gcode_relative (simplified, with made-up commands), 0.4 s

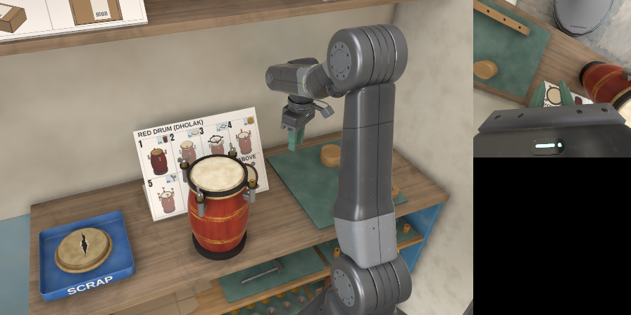R 472 -242 289, 0 0 -100, -19 98 0, 27. Base. Camera -112 510 967, 59 -52 -62, -66 -75 0

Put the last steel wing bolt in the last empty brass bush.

G91 G1 X-49.6 Y-83.9 Z-46.9 A-0.2 B0.3 C-6.6 S27.1
